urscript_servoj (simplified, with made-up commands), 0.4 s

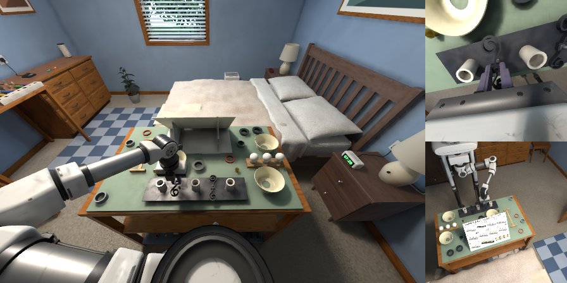R joints -89 105 101 131 86 72 -40, 569 158 98, 0 0 -100, 0 -100 0, 17. Torso joints 665. Base. Head 0 45. Camera 251 0 659, 71 0 -71, 0 -100 0
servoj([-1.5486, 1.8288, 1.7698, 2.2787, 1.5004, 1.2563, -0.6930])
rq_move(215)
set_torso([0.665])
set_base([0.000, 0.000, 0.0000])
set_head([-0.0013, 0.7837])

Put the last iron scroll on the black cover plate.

servoj([-1.5375, 1.8218, 1.7865, 2.2838, 1.5183, 1.2506, -0.7138])
rq_move(254)
